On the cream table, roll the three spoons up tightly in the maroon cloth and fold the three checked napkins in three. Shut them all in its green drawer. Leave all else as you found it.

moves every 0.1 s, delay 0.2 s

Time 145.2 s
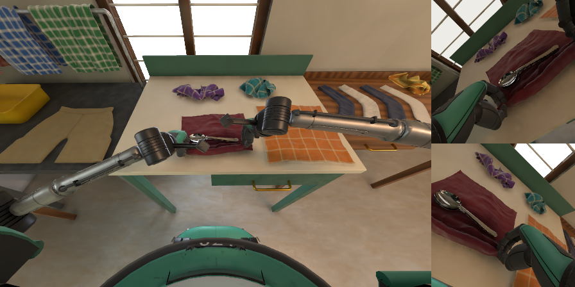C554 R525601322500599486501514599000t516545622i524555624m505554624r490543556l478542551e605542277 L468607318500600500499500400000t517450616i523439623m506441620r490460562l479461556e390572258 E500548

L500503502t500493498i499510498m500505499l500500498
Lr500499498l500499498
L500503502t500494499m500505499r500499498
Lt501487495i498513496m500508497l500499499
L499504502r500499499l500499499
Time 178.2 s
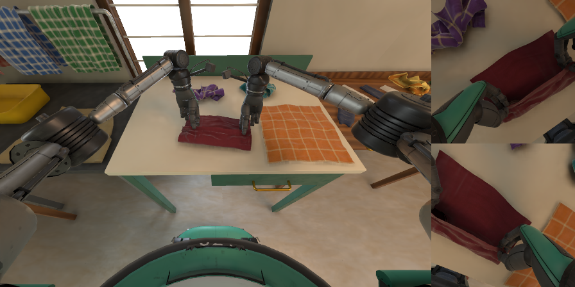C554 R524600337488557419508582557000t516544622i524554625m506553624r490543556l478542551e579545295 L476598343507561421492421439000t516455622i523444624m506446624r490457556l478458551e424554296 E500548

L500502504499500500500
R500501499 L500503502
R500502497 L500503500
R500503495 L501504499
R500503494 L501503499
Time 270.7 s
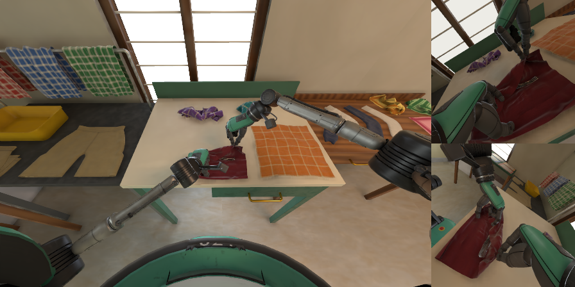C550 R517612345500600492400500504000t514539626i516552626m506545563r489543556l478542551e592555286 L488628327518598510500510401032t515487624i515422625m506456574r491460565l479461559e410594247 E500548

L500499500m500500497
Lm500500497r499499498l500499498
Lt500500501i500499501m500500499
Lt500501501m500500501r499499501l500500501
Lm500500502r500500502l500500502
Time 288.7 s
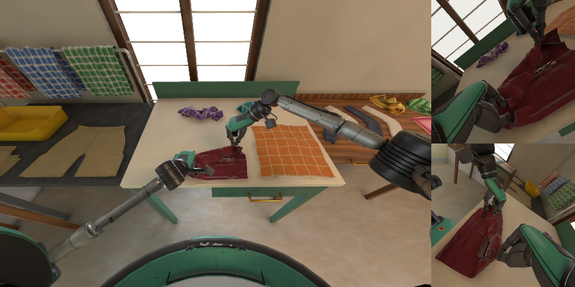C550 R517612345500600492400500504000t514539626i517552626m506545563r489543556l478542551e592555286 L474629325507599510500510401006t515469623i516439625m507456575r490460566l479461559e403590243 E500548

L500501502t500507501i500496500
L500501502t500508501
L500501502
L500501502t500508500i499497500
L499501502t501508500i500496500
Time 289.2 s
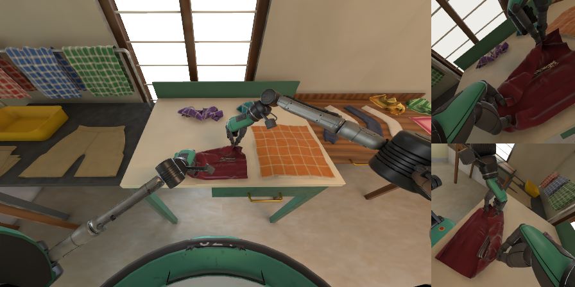C550 R517612345500600492400500504000t514539626i517552626m506545563r489543556l478542551e592555286 L474628326507599510500510401014t515474624i515434625m507456575r490460566l479461559e403591244 E500548

L499501502t501508500i500494500
L500501502t501507501i500494500
L500501502t500506501i499493500
L500501502t500507500i500494500
Li500497500
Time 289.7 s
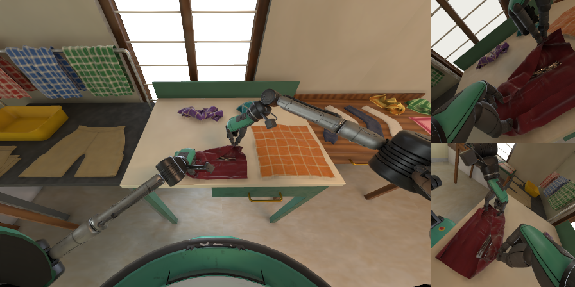C550 R517612345500600492400500504000t514539626i517552626m506545563r489543556l478542551e592555286 L474628327507599510500510401024t515481624i515428625m507456575r490460566l479461559e403591244 E500548

L500501501
Lt500496500i500503500m500500499
Lt500490500i501508499m500500497r500499498l500500499
L500501500t500485499i501512498r500500497l500500497
Li501510498m500500497r500500497
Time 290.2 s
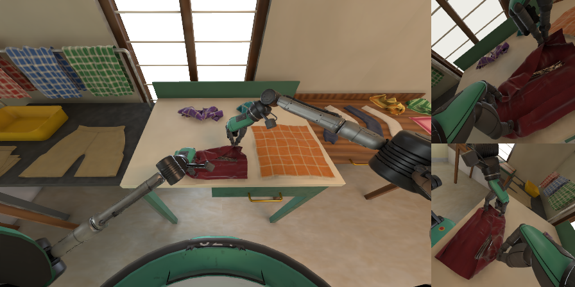C550 R517612345500600492400500504000t514539626i517552626m506545563r489543556l478542551e592555286 L474628328507599510500510400027t515483624i515426625m507456574r490460566l479461559e404591245 E500548

L500501500i500505499m500500497r500500497
Lt500498500i500501501m500500497r500500497l501499498
Lt500501500i499498501m500500497r500500497l501499498
L500501500t500502501m500500497r500499498l500499498
Lm500500499
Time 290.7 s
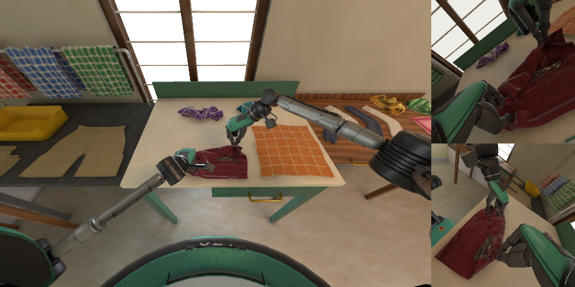C550 R517612345500600492400500504000t514539626i517552626m506545563r489543556l478542551e592555286 L474629328507599510500510401009t515470623i516436624m507456569r490460561l479460555e404591245 E500548

Lm500500501r500499501l500500501
Lm500500503l500501502
Lr500500502
L500501499t500502501i500500501r500500502
L499499496498500500500t500503501i500499501m499500502l500500502
L498496493497500500500t500501501i500500501m499500504r500501504l501501504
L498493493496501500500t500498500i500502500
L499490494496502500500t501492498i501507498m500500501r499500501l501500500
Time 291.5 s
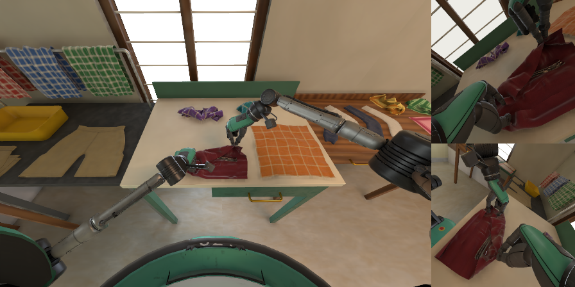C550 R517612345500600492400500504000t514539626i517552626m506545563r489543556l478542551e592555286 L474629327507599509500509400011t515471624i515434625m507456570r491459563l478460556e404591245 E500548

L500487496496505500500t501491498i501509498m500500497r500500497l500500497
L502484497497509500500t500494499i500506499m500500498r500500498l501500498
L503483498497514501500t499500500i499500500
L504485498498517502500t499506501i499495501m500500502r500500502l500500502
L504490498499518501500t499509501i499493501
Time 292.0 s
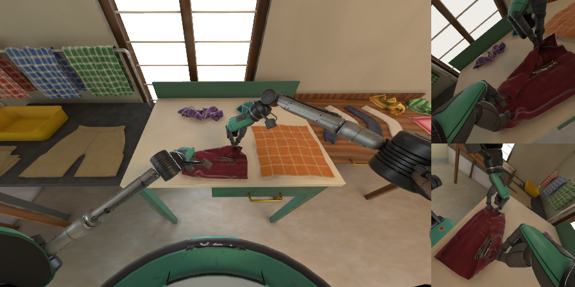C550 R517612345500600492400500504000t514539626i517552626m506545563r489543556l478542551e592555286 L473623324507600502493503400000t516464623i516441624m506457571r490460563l479461557e401589247 E500548

L505495498499518501500t500507501m500500502
L506498499500518501500t500505501i500495501m500500502r500500501l500500501
L507499500501518501500t500503500
L507500500501519500500
L507500500501519500500t500502500i499498500
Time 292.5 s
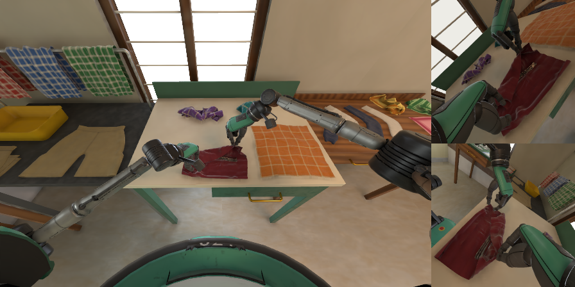C550 R517612345500600492400500504000t514539626i517552626m506545563r489543556l478542551e592555286 L476619323504600499463500407012t515472624i515434625m506456574r490460565l479461559e397584251 E500548

L508501500500519500500
L509500500500520501500t500503501i499498500
L509500501501520501500t500502500i500498500
L509500501501520500500t500502500
L510501500501519500500i500498500
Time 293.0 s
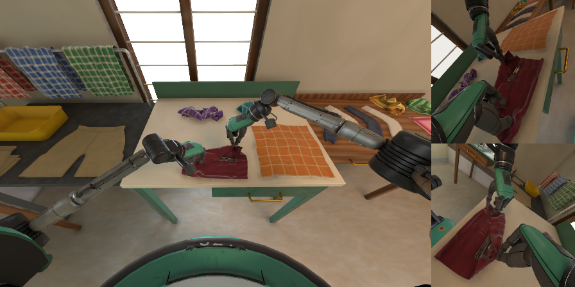C550 R517612345500600492400500504000t514539626i517552626m506545563r489543556l478542551e592555286 L479619323503600498437500422016t515475624i515431626m506456574r490460566l479461560e395581256 E500548

L509501501501519500500t500502500
L509501501501519500500
L508501501501518500500i500499500
L507501501500517501500
L506501501500516501500
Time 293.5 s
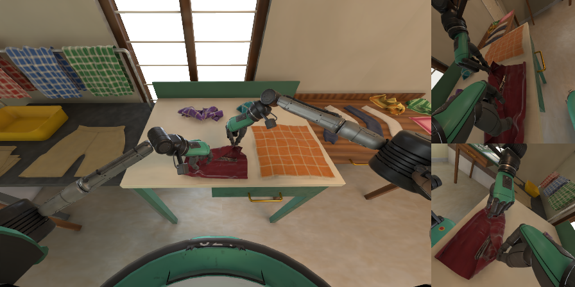C550 R517612345500600492400500504000t514539626i517552626m506545563r489543556l478542551e592555286 L484620324501600500413501452020t515478624i515429626m506456574r490460566l479461560e396578262 E500548

L506501501500515500500
L505502500500514500500
L505503501501513500500
L503505501501512500500
L503509501500511500500
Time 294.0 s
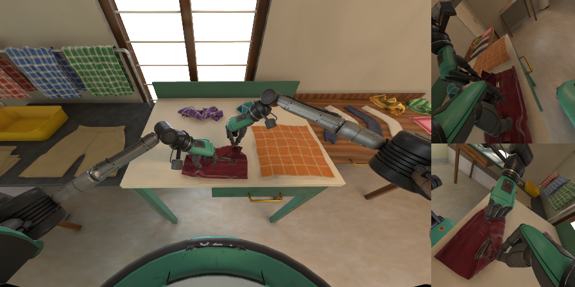C550 R517612345500600492400500504000t514539626i517552626m506545563r489543556l478542551e592555286 L487621324501600500403500475021t515478624i515428626m506456574r490460566l479461560e400578268 E500548

L503512500500510500500
L502514500500509500500
L501512501500507500500
L501507500500504500500
hold
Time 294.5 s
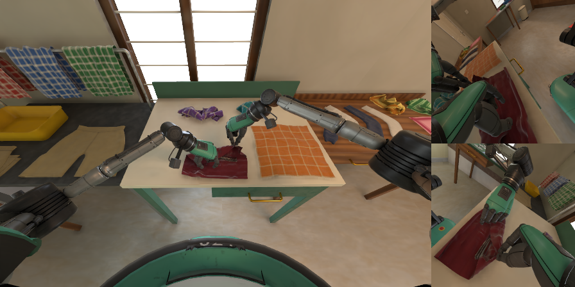C550 R517612345500600492400500504000t514539626i517552626m506545563r489543556l478542551e592555286 L489626325500600500400500497021t515478624i515428626m506456574r490460566l479461560e403578270 E500548

hold
L500500500
hold
L500502500
L500503500
L500504500
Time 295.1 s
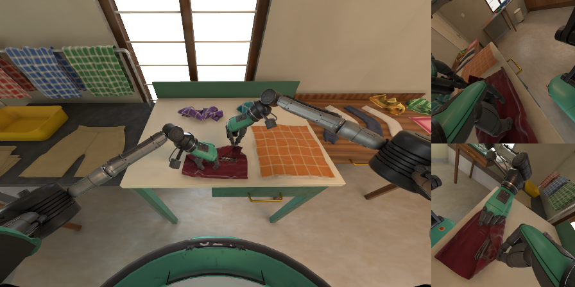C550 R517612345500600492400500504000t514539626i517552626m506545563r489543556l478542551e592555286 L489628325500600500400500500021t515478624i515428626m506456574r490460566l479461560e404579271 E500548

L500504500
L500503500
hold
hold
hold
Lt501500500
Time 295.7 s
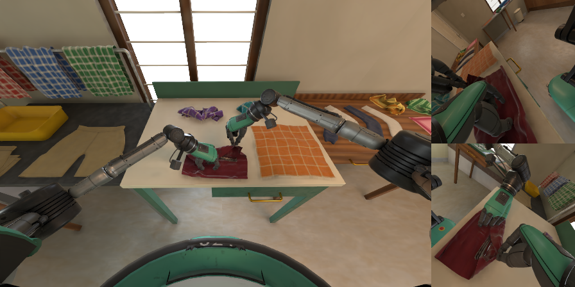C550 R517612345500600492400500504000t514539626i517552626m506545563r489543556l478542551e592555286 L489629325500600500400500500021t515479624i515428626m506456574r490460566l479461560e405579271 E500548

Li500499499
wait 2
R500501496503500500500
R501503491506500500500
R501505486509500500500
R501505485510499500500 Li500500501
R501506484511499500500
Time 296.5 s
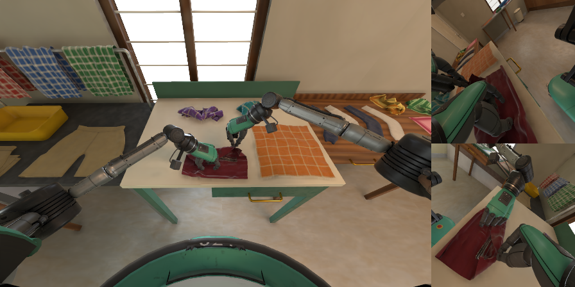C550 R517613343500600497400500504000t514539626i517552626m506545563r489543556l478542551e594555285 L489629325500600500400500500021t515478624i515428625m506456574r490460566l479461560e405579271 E500548

R501508484512500500500
R500510482513500500500 Li500501500
R500510481513500500500
R500511482513500500500
R500513484513500500500
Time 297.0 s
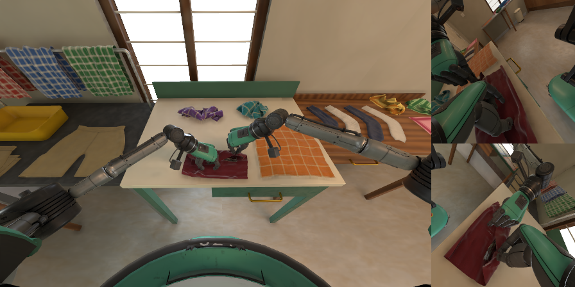C550 R517617335501598518400500504000t514539626i517552626m506545563r489543556l478542551e603556276 L489629325500600500400500500021t515478624i515427626m506457574r490460566l479461560e405579271 E500548

R500514488511500500500
R499514491509500500500
R499514495507500500500
R499515496506500500500 Li499501500
R499513498504500500500
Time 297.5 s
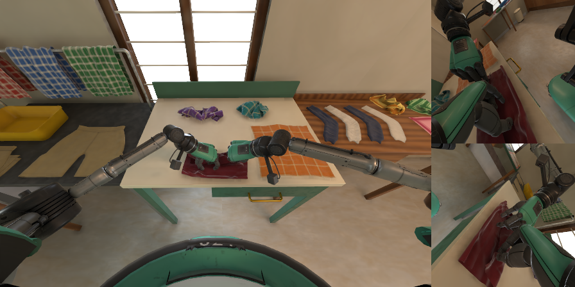C550 R517623330501593537400499504000t514539626i517552626m506545563r489543556l478542551e608558268 L489629325500600500400500500021t515478624i515428626m506457574r490460566l479461560e405579271 E500548

R499512498503500499500 Lt500501501
hold
L499501500i500501499
R500500500 Li501500500
hold
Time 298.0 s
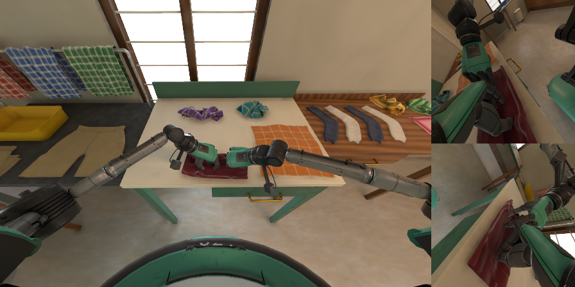C550 R516628329502591542400500504000t514539626i517552626m506545563r489543556l478542551e607561267 L489629325500600500400500500021t515478625i515428626m506457574r490460566l479461560e405579271 E500548

Lt500501500i500499500
R500500502
R500500504501500500500
R500500505
R500500505501500500500
R500500506501500500500e499497504 Lt500502499
R500500506502500500500
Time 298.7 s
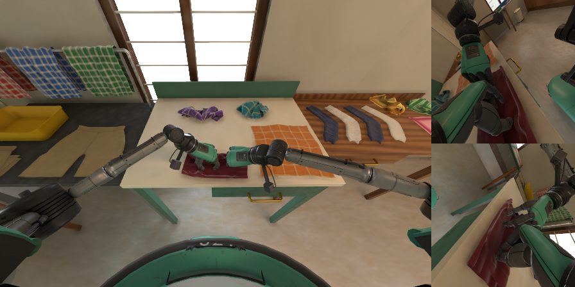C550 R517628330502590543400500504000t514539626i517552626m506545563r489543556l478542551e607561267 L489629325500600500400500500021t515478625i515428625m506457574r490460566l479461560e405579271 E500548

R500500507
R500501506501500500500
R500500506501500500500 Lt500498500i500502500
R500500506502500500500 Lt501493499i501507499m500500498r500499498l500499498
R500500506 Lt501488498i501511498m500500497r500500497l501500497
